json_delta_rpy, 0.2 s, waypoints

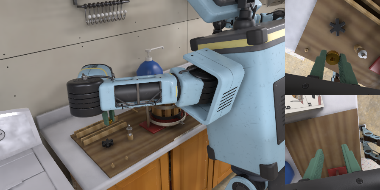R 402 -378 265, -1 1 -100, -100 -2 1, 38. L 404 379 169, 1 0 -100, 30 -95 0, 26. Base. Camera -395 777 679, 73 -54 -42, -62 -78 -8

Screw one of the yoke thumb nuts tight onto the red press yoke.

{"right": {"position": {"x": -0.3, "y": -0.3, "z": 0.3}}, "left": {"position": {"x": 4.0, "y": -41.0, "z": 45.0}, "rotation": {"roll": 0.0, "pitch": 0.0, "yaw": 3.5}, "grip": 0.00}, "base": {"forward": 0.2, "left": 0.1, "turn_left": 0.0}}
